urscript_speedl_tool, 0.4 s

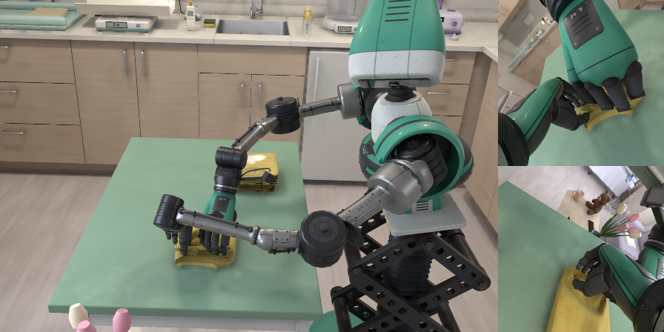R -42 804 1123, -1 99 10, -24 9 -97, 19, tips 15 29 124, 21 64 125, 4 64 125, -13 63 122, -28 66 109. L -139 809 1129, 1 99 14, 0 14 -99, 19, tips 15 -29 124, 21 -63 125, 4 -64 125, -12 -64 122, -27 -66 109. Base. Camera 850, 1 46 89, 100 -3 0

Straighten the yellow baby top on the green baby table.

speedl(in_tool([-0.002, 0.010, 0.000, -0.35, 0.06, -0.01]), a=5) # right
rq_move(178) # right
set_thumb([0.000, -0.011, 0.000]) # right
set_index([0.000, 0.013, 0.000]) # right
set_middle([0.000, 0.013, 0.000]) # right
set_ring([0.000, 0.011, 0.000]) # right
set_little([0.000, 0.012, 0.000]) # right
speedl(in_tool([-0.001, 0.009, -0.003, -0.44, -0.01, 0.00]), a=5) # left
rq_move(180) # left
set_thumb([0.000, 0.007, 0.000]) # left
set_index([0.000, -0.013, 0.000]) # left
set_middle([0.000, -0.010, 0.000]) # left
set_ring([0.000, -0.013, 0.000]) # left
set_little([0.000, -0.011, 0.000]) # left
set_base([0.000, 0.000, 0.000])
